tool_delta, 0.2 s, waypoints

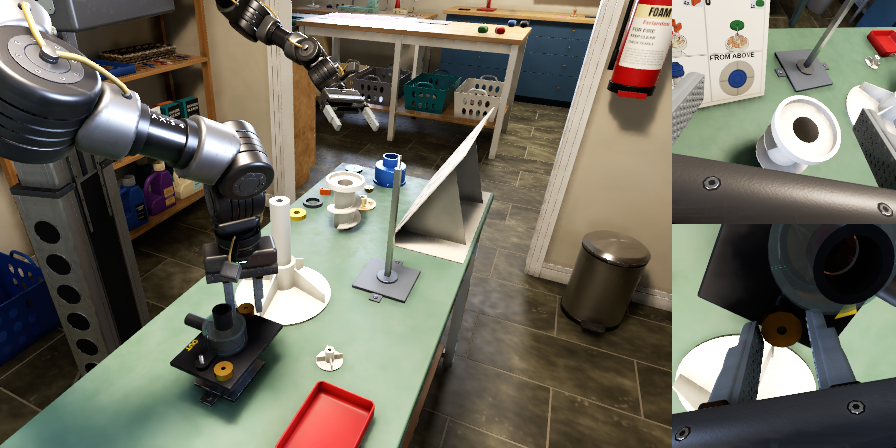R -141 511 592, 0 100 0, -96 0 -28, 33. L 62 371 1140, 42 41 -81, -84 -17 -52, 110. Base. Camera 1356, 1 51 86, 100 -2 0

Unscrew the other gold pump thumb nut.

R500498500500500559509 L500500500 B500500500
